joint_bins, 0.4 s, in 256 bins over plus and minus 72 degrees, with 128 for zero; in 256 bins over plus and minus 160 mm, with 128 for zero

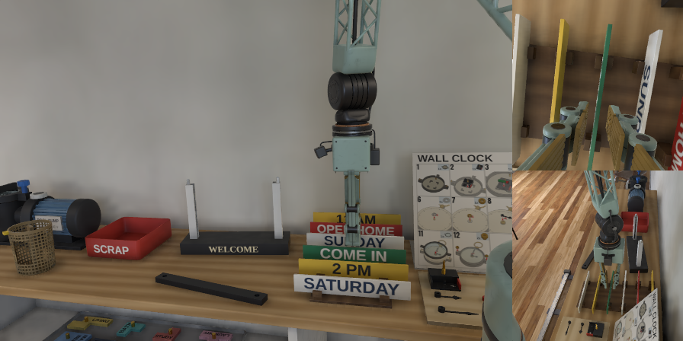R joints 59 40 130 0 10 120, 327 -493 103, 0 0 -100, 2 -100 0, 26. Torso joints 219. Camera 258 482 463, 29 -94 -20, -96 -29 -5

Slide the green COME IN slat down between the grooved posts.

128 133 128 128 123 129 38 128
